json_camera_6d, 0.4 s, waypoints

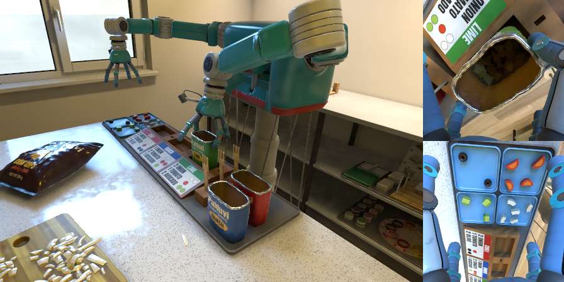R -373 -255 1135, -2 91 42, 100 5 -7, 126, tips 0 -73 123, 72 0 123, 0 72 123, -72 0 123. L -18 -6 802, -18 94 30, -57 -35 74, 87, tips 0 52 123, 87 0 116, 0 -49 123, -86 0 116. Base. Camera 449, 2 -91 -42
{"right": {"position": [-0.373, -0.255, 1.135], "rotation": [0.083, -0.416, 0.906, 0.996, 0.049, -0.069], "gripper": 0.126, "thumb": [0.000, -0.073, 0.123], "index": [0.072, 0.000, 0.123], "middle": [0.000, 0.072, 0.123], "ring": [-0.072, 0.000, 0.123]}, "left": {"position": [-0.018, -0.006, 0.802], "rotation": [-0.799, 0.033, -0.601, -0.573, -0.346, 0.743], "gripper": 0.087, "thumb": [0.000, 0.052, 0.123], "index": [0.087, 0.000, 0.116], "middle": [0.000, -0.049, 0.123], "ring": [-0.086, 0.000, 0.116]}, "base": [0.000, 0.000, 0.000]}

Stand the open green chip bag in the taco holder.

{"right": {"position": [-0.373, -0.255, 1.135], "rotation": [0.084, -0.416, 0.906, 0.996, 0.049, -0.069], "gripper": 0.126, "thumb": [0.000, -0.073, 0.123], "index": [0.072, 0.000, 0.123], "middle": [0.000, 0.072, 0.123], "ring": [-0.072, 0.000, 0.123]}, "left": {"position": [-0.018, 0.004, 0.807], "rotation": [-0.799, 0.034, -0.601, -0.573, -0.346, 0.743], "gripper": 0.071, "thumb": [0.000, 0.047, 0.123], "index": [0.086, 0.000, 0.116], "middle": [0.000, -0.043, 0.123], "ring": [-0.086, 0.000, 0.116]}, "base": [0.000, 0.000, 0.000]}
